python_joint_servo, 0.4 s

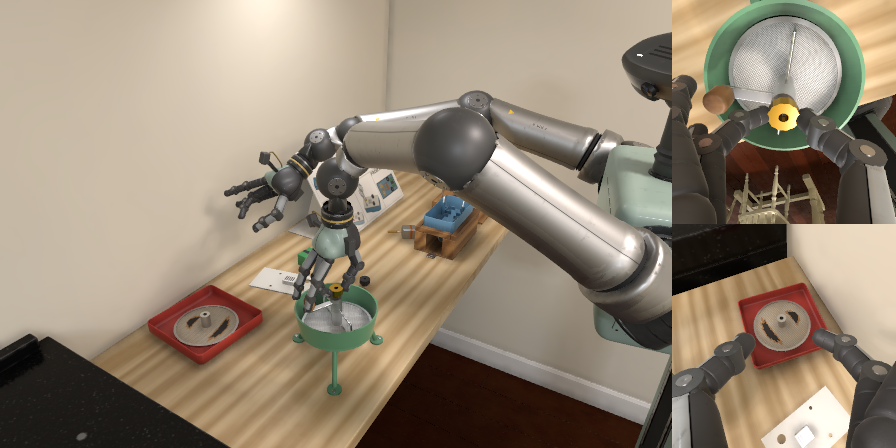R joints 107 9 -127 49 -7 33 -161, 832 47 238, 43 69 -58, 86 -51 4, 50, tips 0 -35 145, 23 102 129, 0 33 146, -23 103 129. L joints 129 17 -130 90 -63 36 -148, 584 140 178, 1 1 -100, -58 -81 -1, 19, tips 0 19 144, 23 -78 145, 0 -18 146, -23 -78 145. Torso joints 644. Camera 250 918 771, 35 -81 -47, -92 -39 -1
right.servo_j([1.869, 0.159, -2.217, 0.859, -0.126, 0.573, -2.806])
right.gripper.move(0.050)
right.move_thumb(0.000, -0.035, 0.145)
right.move_index(0.023, 0.102, 0.129)
right.move_middle(0.000, 0.033, 0.146)
right.move_ring(-0.023, 0.103, 0.129)
left.servo_j([2.253, 0.298, -2.273, 1.567, -1.107, 0.634, -2.576])
left.gripper.move(0.019)
left.move_thumb(0.000, 0.019, 0.144)
left.move_index(0.023, -0.078, 0.145)
left.move_middle(0.000, -0.018, 0.146)
left.move_ring(-0.023, -0.078, 0.145)
torso.move(0.644)

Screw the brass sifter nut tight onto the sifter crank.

right.servo_j([1.868, 0.158, -2.217, 0.857, -0.126, 0.574, -2.806])
right.move_index(0.023, 0.101, 0.130)
right.move_middle(0.000, 0.032, 0.146)
right.move_ring(-0.023, 0.102, 0.129)
left.servo_j([2.249, 0.304, -2.268, 1.562, -1.110, 0.635, -2.554])
left.gripper.move(0.022)
left.move_thumb(0.000, 0.020, 0.144)
left.move_middle(0.000, -0.019, 0.147)
